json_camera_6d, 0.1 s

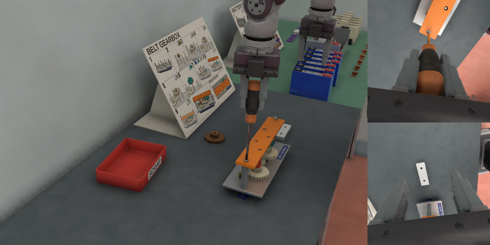R 393 -196 1358, -3 88 48, 89 24 -38, 62. L 154 -45 996, -2 88 47, 98 10 -16, 30. Base. Camera 1541, 2 -88 -47
{"right": {"position": [0.393, -0.196, 1.358], "rotation": [0.446, -0.416, 0.792, 0.894, 0.235, -0.380], "gripper": 0.062}, "left": {"position": [0.154, -0.045, 0.996], "rotation": [0.186, -0.457, 0.870, 0.982, 0.104, -0.155], "gripper": 0.030}, "base": [0.000, 0.000, 0.000]}

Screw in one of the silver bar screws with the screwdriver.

{"right": {"position": [0.393, -0.196, 1.358], "rotation": [0.446, -0.416, 0.792, 0.895, 0.235, -0.380], "gripper": 0.062}, "left": {"position": [0.153, -0.041, 0.999], "rotation": [0.304, -0.441, 0.845, 0.952, 0.158, -0.260], "gripper": 0.021}, "base": [0.000, 0.000, 0.000]}
